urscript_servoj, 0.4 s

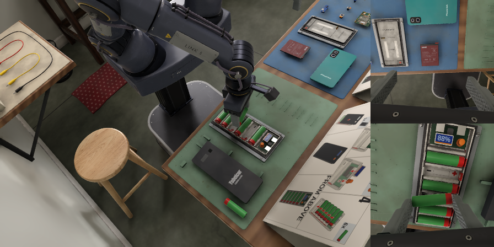R joints -14 46 7 97 -33 49 22, 469 -64 67, 1 0 -100, 37 -93 0, 64. L joints -3 10 -4 101 -21 70 7, 410 279 235, 0 0 -100, 0 -100 0, 110. Torso joints 504. Base. Camera 780 -364 742, -51 20 -84, 63 75 -20
servoj([-0.2448, 0.7951, 0.1257, 1.6980, -0.5718, 0.8541, 0.3840]) # right
rq_move(107) # right
servoj([-0.0487, 0.1714, -0.0620, 1.7678, -0.3620, 1.2209, 0.1162]) # left
rq_move(0) # left
set_torso([0.504])
set_base([0.000, 0.000, 0.0000])

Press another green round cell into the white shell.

servoj([-0.2707, 0.7745, 0.0578, 1.7404, -0.5307, 0.8159, 0.5882]) # right
rq_move(133) # right
set_base([0.000, 0.000, 0.0003])
